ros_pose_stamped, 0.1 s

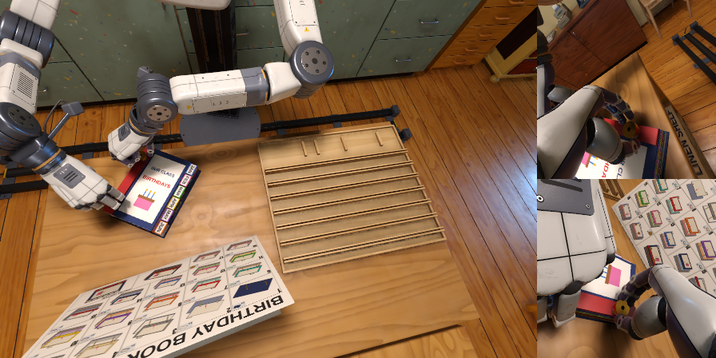R 655 -83 71, 0 -1 -100, 50 87 -1, 17, tips 14 30 124, 24 63 125, 6 62 125, -10 40 60, -21 40 54. L 537 -51 70, 0 0 -100, -41 91 0, 30, tips 15 -24 124, 24 -69 125, 7 -70 125, -10 -41 62, -21 -40 57. Base. Camera 815 269 656, -40 3 -92, -11 99 8
right_pose: {position: {x: 0.6546, y: -0.0827, z: 0.0709}, orientation: {x: -0.259, y: -0.966, z: 0.004, w: 0.001}}
right_gripper: {position: 0.0170}
right_thumb: {thumb_x: 0.0142, thumb_y: 0.0303, thumb_z: 0.1242}
right_index: {index_x: 0.0240, index_y: 0.0630, index_z: 0.1254}
right_middle: {middle_x: 0.0061, middle_y: 0.0617, middle_z: 0.1246}
right_ring: {ring_x: -0.0096, ring_y: 0.0397, ring_z: 0.0599}
right_little: {little_x: -0.0211, little_y: 0.0396, little_z: 0.0543}
left_pose: {position: {x: 0.5370, y: -0.0513, z: 0.0703}, orientation: {x: 0.212, y: -0.977, z: -0.001, w: 0.001}}
left_gripper: {position: 0.0298}
left_thumb: {thumb_x: 0.0146, thumb_y: -0.0245, thumb_z: 0.1242}
left_index: {index_x: 0.0240, index_y: -0.0691, index_z: 0.1250}
left_middle: {middle_x: 0.0065, middle_y: -0.0695, middle_z: 0.1254}
left_ring: {ring_x: -0.0099, ring_y: -0.0406, ring_z: 0.0618}
left_little: {little_x: -0.0214, little_y: -0.0396, little_z: 0.0566}
base: {forward: 0.0000, left: 0.0000, turn_left: 0.000}

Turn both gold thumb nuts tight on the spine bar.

right_pose: {position: {x: 0.6549, y: -0.0823, z: 0.0710}, orientation: {x: -0.491, y: -0.871, z: 0.002, w: 0.003}}
right_gripper: {position: 0.0019}
right_thumb: {thumb_x: 0.0172, thumb_y: 0.0480, thumb_z: 0.1186}
right_index: {index_x: 0.0228, index_y: 0.0545, index_z: 0.1224}
right_middle: {middle_x: 0.0061, middle_y: 0.0560, middle_z: 0.1223}
right_ring: {ring_x: -0.0096, ring_y: 0.0403, ring_z: 0.0581}
right_little: {little_x: -0.0209, little_y: 0.0401, little_z: 0.0530}
left_pose: {position: {x: 0.5378, y: -0.0513, z: 0.0700}, orientation: {x: 0.403, y: -0.915, z: -0.002, w: 0.002}}
left_thumb: {thumb_x: 0.0148, thumb_y: -0.0237, thumb_z: 0.1243}
left_index: {index_x: 0.0240, index_y: -0.0692, index_z: 0.1250}
left_middle: {middle_x: 0.0065, middle_y: -0.0696, middle_z: 0.1254}
left_ring: {ring_x: -0.0099, ring_y: -0.0405, ring_z: 0.0638}
left_little: {little_x: -0.0214, little_y: -0.0396, little_z: 0.0583}
